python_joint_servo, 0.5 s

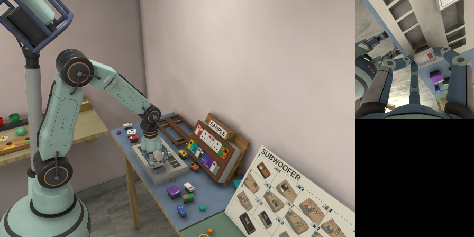R joints -8 6 125 -4 39 63, 347 46 875, -1 -2 -100, 62 -79 1, 31, tips 0 -10 147, 43 26 146, -9 4 147. Torso joints 177. Base. Camera 60 -991 1735, 31 80 -51, 93 -38 -2
arm.servo_j([-0.142, 0.100, 2.174, -0.072, 0.689, 1.099])
arm.gripper.move(0.031)
arm.move_thumb(0.000, -0.010, 0.147)
arm.move_index(0.043, 0.026, 0.146)
arm.move_middle(-0.009, 0.004, 0.147)
torso.move(0.177)
base.move(0.000, 0.000, 0.000)

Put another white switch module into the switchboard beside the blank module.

arm.servo_j([-0.141, 0.108, 2.177, -0.073, 0.678, 1.100])
arm.gripper.move(0.017)
arm.move_thumb(0.000, -0.002, 0.143)
arm.move_index(0.023, 0.013, 0.142)
arm.move_middle(0.001, 0.002, 0.143)
